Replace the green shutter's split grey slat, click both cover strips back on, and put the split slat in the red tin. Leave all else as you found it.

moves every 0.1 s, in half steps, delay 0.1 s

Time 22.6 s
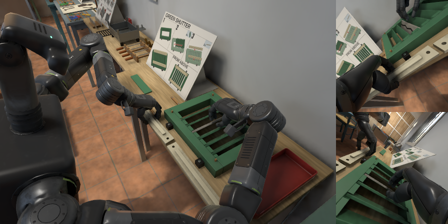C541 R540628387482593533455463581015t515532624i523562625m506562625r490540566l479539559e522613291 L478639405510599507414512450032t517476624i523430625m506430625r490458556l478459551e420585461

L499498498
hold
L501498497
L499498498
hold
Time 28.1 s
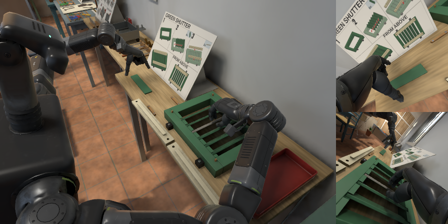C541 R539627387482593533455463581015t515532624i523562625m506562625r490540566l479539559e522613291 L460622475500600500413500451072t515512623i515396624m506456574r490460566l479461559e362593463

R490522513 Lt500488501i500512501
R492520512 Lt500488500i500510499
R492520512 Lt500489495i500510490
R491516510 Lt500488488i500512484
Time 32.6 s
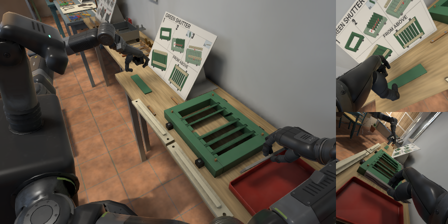C541 R570617338486596525453471584004t515538624i523557625m506556626r490541559l478541553e523598279 L460622475500600500413500451033t516486608i516421609m506456574r490460566l478461560e362592463

hold
hold
hold
hold
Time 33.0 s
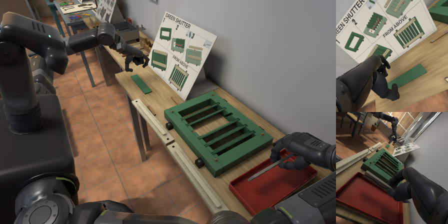C541 R572617334487596524453472584003t515538624i523557625m506556626r490542559l478541553e524597280 L460622475500600500413500451033t516486608i516421609m506456574r490460566l478461560e362592463

R498526501 L500526500
R498556501500502500500 L502552499
R499576498 L502572499
R502568495 L502568499500502500500
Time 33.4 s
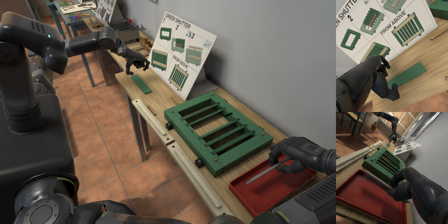C541 R572624335487596524453473584003t515538624i523557625m506556626r490542559l478541553e523599279 L460628475500600500413500451033t516486608i516421609m506456574r490460566l478461560e361593463

R503548488 L500562500
R506530482 L497556499
R504514485 L497544497
L497530499
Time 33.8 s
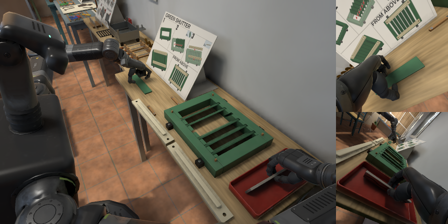C541 R573632333487596524454472584003t515538624i523557625m506556626r490542559l478541553e523605278 L461640475500600500412500452033t516486608i516421609m506456574r490460566l478461560e360595463

L499516498
hold
hold
Rt500504499m500498499 Lt500497499i500503499
Rt500501500i500499500m500499500 Lt501495498i501505499
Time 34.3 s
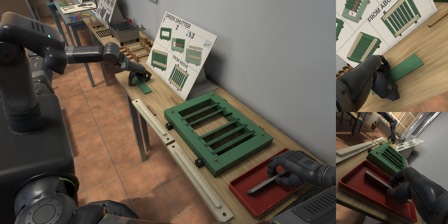C541 R573633332487596524454472584003t515538624i523557625m506556626r490542559l478541553e523604278 L460643475500600500412500452033t515486608i516421609m506456574r490460566l478461560e360595463

Rt500499500i500501500m500501500
Rt500499500i500502500m500502500 Lt501496499i501505500
Rt500498500i500503500m500502500 Lt500496500i500505500
Rt500498500i500503500m500503500 Lt500496500i500505500
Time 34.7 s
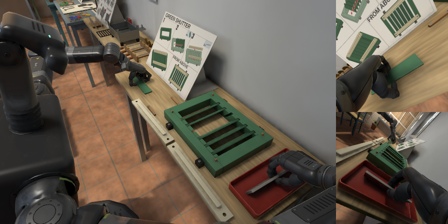C541 R573633332487596524454472584006t515536624i523558625m506557626r490542559l478541553e523605278 L461643475500600500412500452025t516481606i517426608m506456574r490460566l478461560e360596463

Rt500494500i500506500m500507500r500500501l500500501 Li500502500
Ri500504500r500500503l501498503 Lt500499500i500503499l500500499
Rm500504500r500500504 Lt500498499i501504498m500500497r500500498l501499498
Rt500498500l501499503 Lt500497499i501506498r500500497l501500497
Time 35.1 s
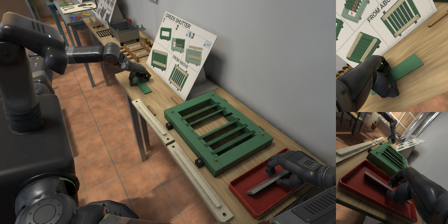C541 R573633332487596524454472584017t515531624i523563625m506563626r490542560l478540554e523605278 L460643475500600500412500452022t516479607i517428608m506456574r490460566l478461560e360596463

Rl500500502 Lm500500497r500500497
Rr500500502l500500502 L499490498t500495499m500500497r500500497l500500498
Rl500500502 L499482498i501506498m500500497l500499498
Rr500500502 L500472500t500494498i501507498m500500497r500499498
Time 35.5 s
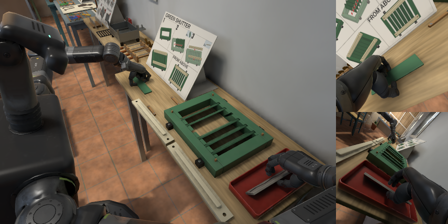C541 R573633332487596524454472584019t515530624i523564625m506565626r490542563l479539558e523605278 L460643475500600500412500452022t516479607i517429608m506456570r490460563l479461557e360596463

Rr500499501l500500501 L497466499
Rr500499501l500500501 L498448501t501492497i501508497m500500497r500499498l500499498
L499434498
Rr500499501 L499448498t501491497i502510497m500499498r500500497l500499498
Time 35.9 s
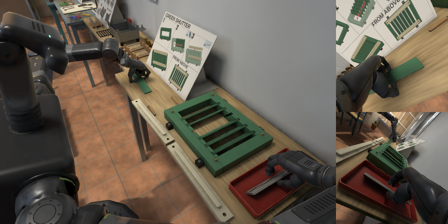C541 R573633332487596524454472584019t515530624i523564625m506565626r490541565l479539559e523605278 L460637475500600500412500452021t517479607i517429608m506456567r490459561l479460555e360595463

hold
Lt500490497i502511496m500499498r500499498l500499498
hold
hold
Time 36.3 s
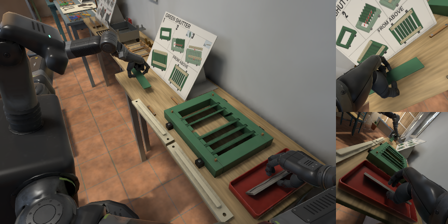C541 R573633332487596524454472584019t515530624i523564625m506565626r490540566l479539560e523605278 L460631475500600500412500452022t517479607i517429608m506455564r490458558l478458552e360594463

L499496498m500500499r499499498l500500499
R498494496 L504494494502500499500
R501474493 L526476474507500491500
R504448489 L553456451511500480500e529486512
R501422493 L572440434515500474500
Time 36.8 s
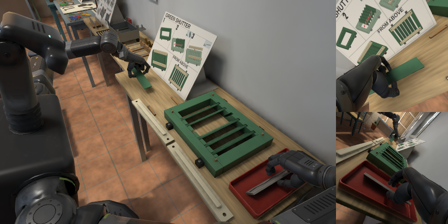C541 R573632332487596524454473584019t515530624i523564625m506565626r490540566l479539560e523604278 L462630474502600501412502452022t517479607i517429608m506455563r490457556l478458551e361594463

R498408496 L576438428516500471500
R493400505500502500500 L576440428516500471500
R488400514498506501500e501444513 L572442430515500470500
R477402534496514500500e498462490 L571444428517500469500
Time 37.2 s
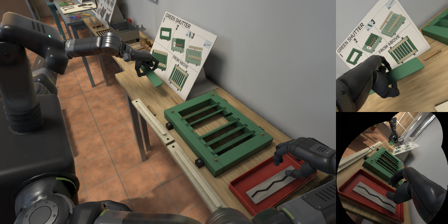C541 R574616331487596525454472584019t515530624i523564625m506565626r490540566l479539560e524595281 L477619462519598511415522453022t517479607i517429608m506455563r490457556l478458551e371591466

R466410552494524501500 L570446424518498466500e581480507
R457426566492532501500 L568450425522498465500e586478502
R452440575492538501500 L564454425523498462500
R450454580492542501500 L557462430524496464500
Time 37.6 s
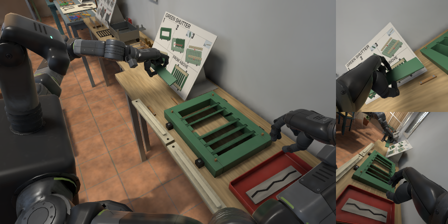C541 R569600340490597522466476591019t515530624i523564625m506565626r490540566l479539560e523590277 L491609449538590523422544456022t517479607i517429608m506455563r490457556l478458551e385587467

R449462583492544501500 L553470431524496464500
R450462582492544501500 L550472435525494463500e601502487
R450460582492542501500 L547474436525496463500e599506482
R450460580492542501500 L545474437525496463500e600506474
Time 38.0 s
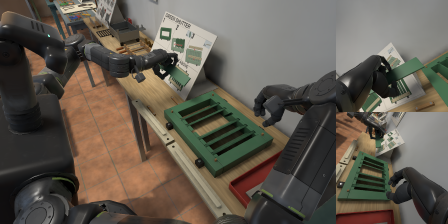C541 R560592355495598518492482598019t515530624i523564625m506565626r490540566l479539560e523589275 L503602437557574536436567463022t517479607i517429608m506455563r490457556l478458551e402587466

R450458582492542501500 L545474437524496464500e601512467
R450458582492542501500 L545476437524494464500e603512460
R450460582490542502500 L544478440524494464500e598516456
R451462580489542500500 L544478440525494463500e592514452
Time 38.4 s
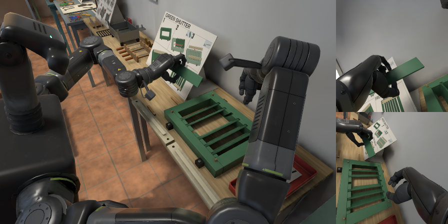C541 R551585370498599513519488598019t515530624i523564625m506565626r490540566l479539560e522582281 L512597426570552548455585473022t517479607i517429608m506455563r490457556l478458551e421588461

R450462582489542500500 L546478439525494463500e588514447
R450460582491542499500 L546476439525496463500e583510440
R450460580492542501500 L546478439524496464500
R451462580491542499500 L546478441524496464500e570532440
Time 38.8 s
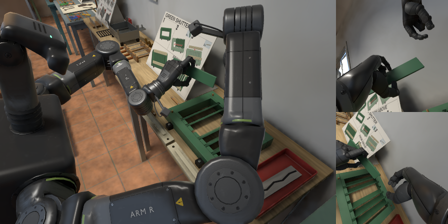C541 R542578385500600506544495589019t515530624i523564625m506565626r490540566l479539560e520571294 L521592415578526558477597487022t517479607i517429608m506455563r490457556l478458551e438590451

R454464576491540499500 L545480442522496465500e561548444
R468474553494528501500 L529486461516496476500e538540462
hold
R496496502
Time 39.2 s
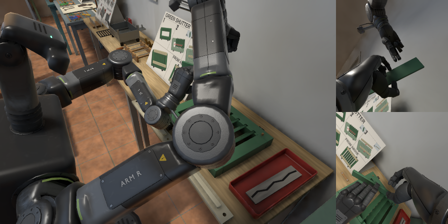C541 R534572399500600500565500576019t515530624i523564625m506565626r490540566l479539560e512561311 L530588405579501562498600500022t517479607i517429608m506455563r490457556l478458551e450597441

hold
hold
hold
hold
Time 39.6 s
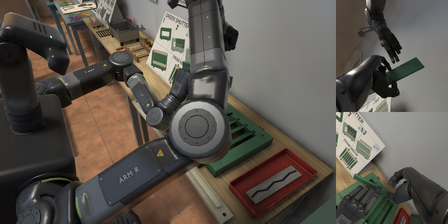C541 R534572399500600500566500575019t515530624i523564625m506565626r490540566l479539560e512560311 L530588405579500562499600501022t517479607i517429608m506455563r490457556l478458551e450597441

L496498502
hold
hold
hold
R498516501499498498500
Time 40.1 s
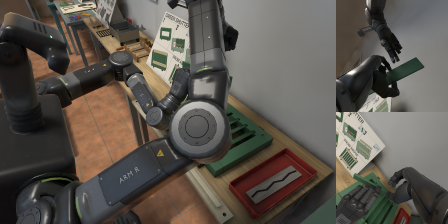C541 R534572399500600500566500575019t515530624i523564625m506565626r490540566l479539560e512560311 L530588405579500562499600501022t517479607i517429608m506455563r490457556l478458551e449597441

R499534503500496496500
R501548502500494496500
R502542499
R500536500e510518489
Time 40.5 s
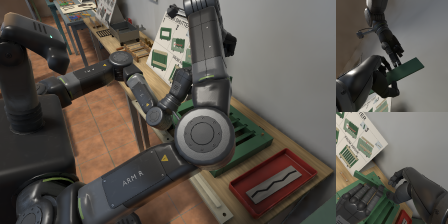C541 R535578400502600500564499577019t515530624i523564625m506565626r490540566l479539560e514563310 L530588405579500562499600501022t517479607i517429608m506455563r490457556l478458551e449597441

R497528499
R497516499
hold
hold
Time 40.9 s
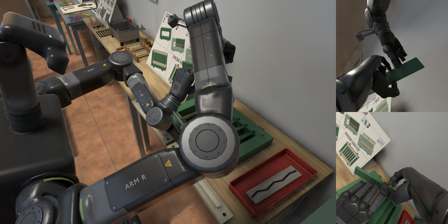C541 R535583400502600500564498577019t515530624i523564625m506565626r490540566l479539560e516566308 L530588405579500562499600501022t517479607i517429608m506455563r490457556l478458551e449597441

hold
hold
Rt500505500i501496500m500494500
R497498499
Rt500505500i500496500m500494500
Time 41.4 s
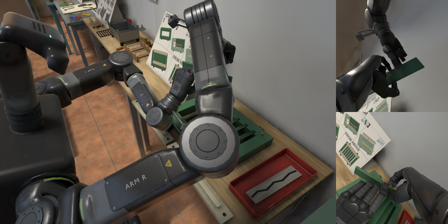C541 R535583400502600500564499577015t515532624i524562625m506562626r490540566l479539560e516566308 L530588405579500562499600501022t517479607i517429608m506455563r490457556l478458551e449597441

Rt500505500i500496500m500494499
Rt500505500i500496500m500494499
Rt500505500i500496500m500495500
Rt500500499i500496500m500501500
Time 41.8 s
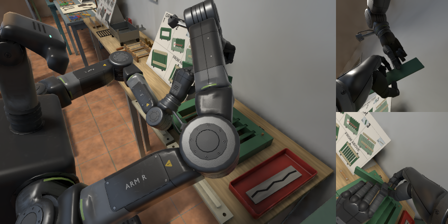C541 R535583400502600500564499577005t515536625i524557625m506556626r490540566l479539560e516566308 L530588405579500562499600501022t517479607i517429608m506455563r490457556l478458551e449597441

Rt500500499i500495500m500501499
Rt500504499i499500500m500497499
Rt501510498i499498499m500494499r500500499l500500499
Rt502516496i498496498m499492498r500500497l501500497
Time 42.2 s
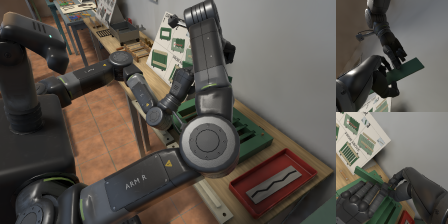C541 R535583400502600500564498577004t515536625i524555626m507555625r490540566l479539560e516566308 L530588405579500562499600501022t517479607i517429608m506455563r490457556l478458551e449597441

Rt502517494i499493497m499492496
Rr500500497l501501497
Rm499491495r500500497l501500497
hold
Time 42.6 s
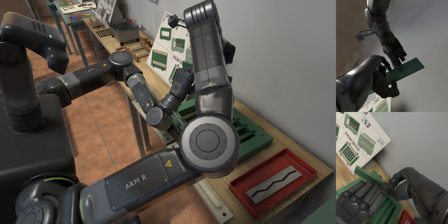C541 R535583400502600500564499577002t515538625i524555625m506555626r491540562l479539556e516566308 L530588405579500562499600501022t517479607i517429608m506455563r490457556l478458551e449597441

Rr500500497l500500498
hold
Rr499500497l500500498 Lt500492497i501508497
Lt500497499i500503499e499510503
Rt501516495r500501498l500501498 L495498498t500501500i500499500
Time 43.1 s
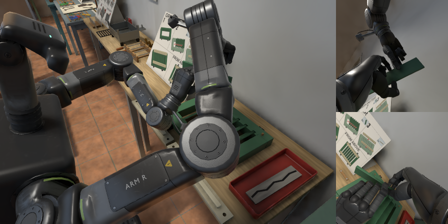C541 R535583400502600500563499577002t515537625i524555625m506554625r490540559l479539553e516566308 L530588405579500562499600501022t517479607i517429608m506455563r490457556l478458551e449597441

Lt500502500
Lt500503500i500498500
Rr499501499l500501499 L497496499t499505500i499494500m500501503r500501502l500501501
L497496497t498509506i498490505m500501506r501503503l501502505e498510501
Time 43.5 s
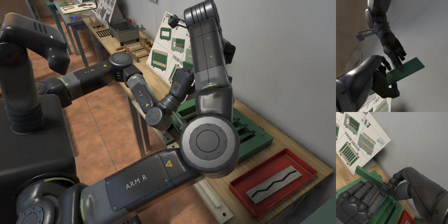C541 R535583400502600500564499577002t515537625i524555625m506554625r491540557l479540552e516566308 L529588405579500562499600501025t517481607i517428608m506455563r490457556l478458551e449598441

L481498486t498510510i498488509r500502506l500501503e498524501
Rr500502499l500501500 L464498472t499506507i499492508m500500506r500501504l501501506e497536499
L451500462t500502503m500500505l501501504e500542496
L451496462t499501501m500500505r500500502e501540493
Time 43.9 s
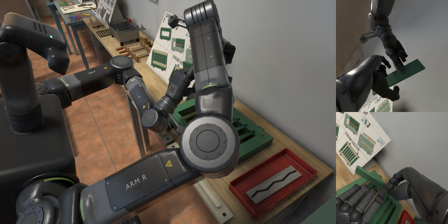C541 R535584400502600500564499577002t515537625i524555625m506554625r490542556l478542551e516566308 L525588402579500562499600501041t515491616i515415617m506456570r490460561l478460556e449602441

L465498474t500501501r500500502l500500502e502530495
Lr500500502
Lr500500502l500500501
Lr500500502
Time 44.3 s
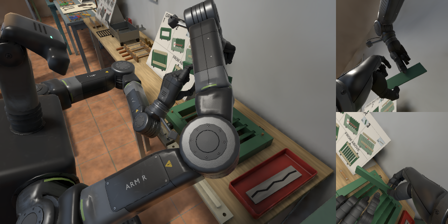C541 R535584400502600500564499577002t515537625i524555625m506554625r490543556l478542551e516566308 L520588398579500562499600501041t515492617i515415618m506456574r490460564l478460559e449607440

Lr500500502
hold
hold
L499498498
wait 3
R522498499 L475504517490504513500e473524524
R544498496502498499500 L451512538482508525500e444548546
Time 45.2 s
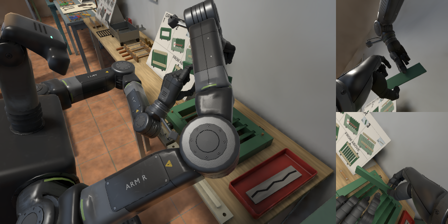C541 R535583400502600500563498577002t515537625i524555625m506554625r490543556l478542551e516566308 L520588398579500562499600501041t515492617i515415618m506456574r490460566l478461559e449607440

R556506493506490499500 L434516554476510534500e423556559
R548512490513480499500 L433516557476510536500e420534558
R533522486517472499500 L437516551477510534500e425510554
R518528481522466499500 L441516549477510534500e427496553
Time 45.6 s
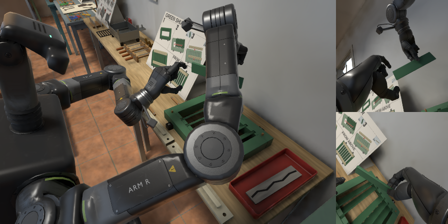C541 R544585399502600505557495582002t515537625i524555625m506554625r490543556l478542551e517569306 L509592407579526555477596487041t515492617i515415618m506456574r490460566l478461559e438615449

R506530482523464499500 L450516541476508536500e438490544
R501530482523464499500 L460514533476506536500e452486531
R499530483523464499500 L468512522476506536500e467484521
R498532481523464499500 L475514517477504538500e477480517
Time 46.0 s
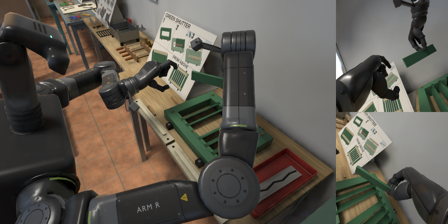C541 R546591397500598520537482591002t515537625i524555625m506554625r490543556l478542551e522580297 L500597414573551545455586475041t515492617i515415618m506456574r490460566l478461559e426613457

R499532483523462499500 L484514513477504538500e486472513
R501530482523462499500 L489512509477502538500e494470507
R499532483522462501500 L490512507477502538500e502476504
R500532485522464501500 L493512505478500540500e510484498
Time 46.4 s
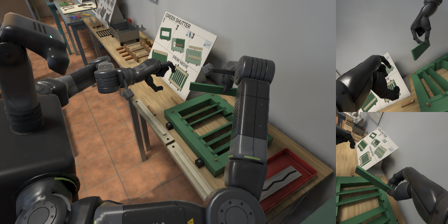C541 R546597394494594533514468594002t515537625i524555625m506554625r490543556l478542551e524592290 L496600416559573534436568464041t515492617i515415618m506456574r490460566l478461559e423609460

R500532485522464501500 L496514502478502540500e515486494
R502530484523464499500t500515495m500490495 L500512500478502540500e512476497
R499532483523464499500 L499514498478502540500e505458502
R500532485523462499500 L501512497480500539500e502444504
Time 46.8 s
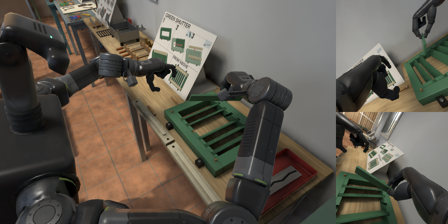C541 R546603392485588545493454588002t514537625i524555625m506554625r490543556l478542551e524603288 L495604416538590521421543457041t515492617i515415618m506456574r490460566l478461559e424605459

R501534487523462499500 L503514497480500539500e499440503
R501540487522462499500 L505514496479500537500e500442500
R499552487522466499500 L505514496477500538500e501446497
R498558490517472499500 L505514496481500537500e506452493
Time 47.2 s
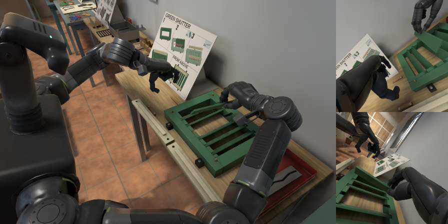C541 R546610390474581552472442577002t514537625i524555625m507554625r490543556l478542551e523612291 L495607415514599508413516453041t515492617i515415618m506456574r490460566l478461559e425595460

R499560492511482500500 L503506497487500525500e504466494
R498554496504490498500 L501502497494500511500
R499534498
R497514499
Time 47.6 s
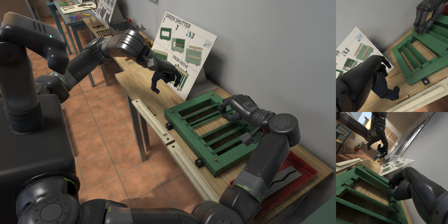C541 R546621389468578554464437569002t514537625i524555625m507554625r490543556l478542551e521618295 L496609415500600500412500452041t515492617i515415618m506456574r490460566l478461559e425588459

R497500499
L497498499
hold
Lt500500501i500499501m500500501
Lt501504504i501494505m499499512
Lt503511506i504487507m499491531
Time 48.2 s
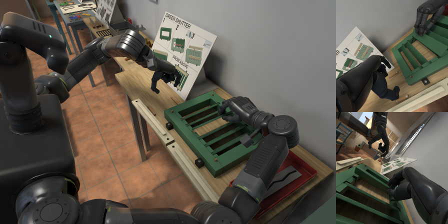C541 R546622389468578554464437569002t514537625i524555625m507554625r490543556l478542551e521619295 L496609415500600500412500452042t515492617i515415618m506456574r490460566l478461559e425588459

Lt501516505i505483505m499463546
Lt500515502i506487501m501441537
Lt499509501i502494500m501454519
Lt500505500i503498500m501473502
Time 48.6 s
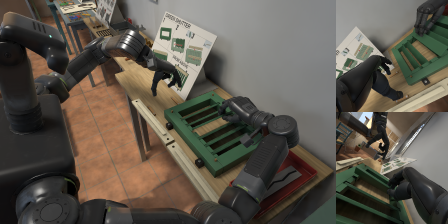C541 R546622389468578554464437569002t514537625i524555625m507554625r490543556l478542551e521619295 L496609415500600500412500452083t517508623i520396624m505424623r490460566l478461559e425588459

Lt499502500m500489499
Li502500500
R497500499503502501500t501516495i498494498 Lt499491501i501504501m500506500
R498504496505502502500 Lt499488501i501509501m500513500
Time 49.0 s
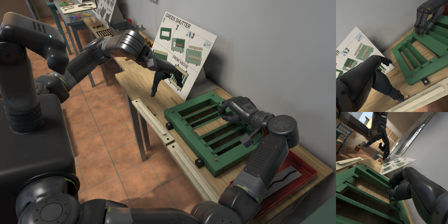C541 R546622389468578554464437569002t514537625i524555625m507554625r490543556l478542551e521619295 L496609415500600500412500452096t516513623i523395624m506395625r490460566l478461559e425588459

R498510494506502504500 Lt500489501i500511500m500512500
R498512496 Lt500489500i500508499m500512500
R500510500 Lt500487500i500508499m500512500
R503506503 Lt500487500i500511500m500512500
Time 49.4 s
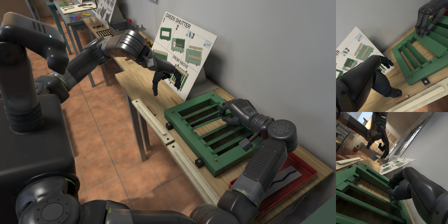C541 R546624388467576557466435568002t514538625i523555625m507554625r490543556l478542551e520621294 L496609415500600500412500452076t515499624i523408626m506409625r490460566l478461559e425588459

R503502503499500498500 Lt500488500i500512500m500512500
R501502502502500495500 Lt500489500i500512500m500512500
R496504502503500492500 Lt500490500i500512500m500512500
R493510503 Lt500491500i500512500m500505500
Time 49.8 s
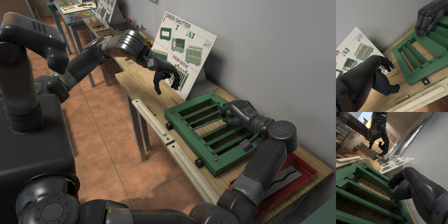C541 R547625389468576557465435567002t515538625i523555625m507554625r490543556l478542551e520621295 L496609415500600500412500452046t515484624i523421625m506425625r490460566l478461559e425588459

R492512506 Lt500498500i500505500m500504500
Lt500497500i500504500
Lt500500499i500501500m500501500
Lt500494499i500504499m500503499r500500499l501500499
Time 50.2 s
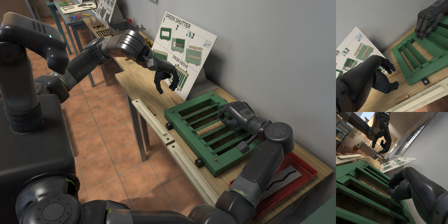C541 R546627390470576558464435567002t515537625i523555625m507554626r490543556l478542551e519623295 L496609415500600500412500452031t515477624i524431625m506432625r490460566l478461559e425588459

Lt500498500i500501500m500501500r500499500l501500500
Lt500495499i500503499m500502499
R496502502499500498500 Lt500502501i500499501m500499501r500500501
R494506507497500497500 Lt500501500i500499500
